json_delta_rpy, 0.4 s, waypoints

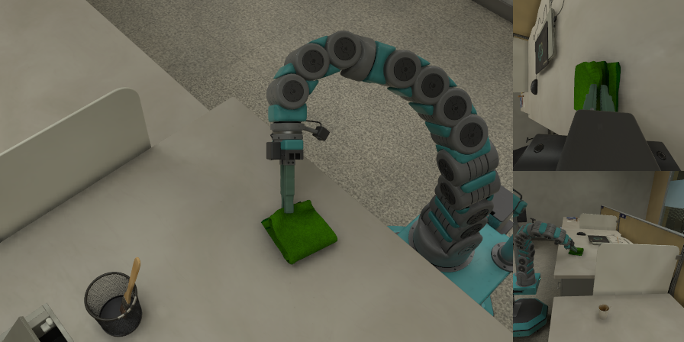R 487 -201 890, 51 59 -63, -17 -65 -74, 6. Camera 944 204 1851, -40 -43 -81, -75 66 1

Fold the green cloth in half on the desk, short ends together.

{"arm": {"position": {"x": -0.4, "y": 1.4, "z": 1.3}, "rotation": {"roll": 2.0, "pitch": -0.3, "yaw": -0.1}, "grip": 0.35}}
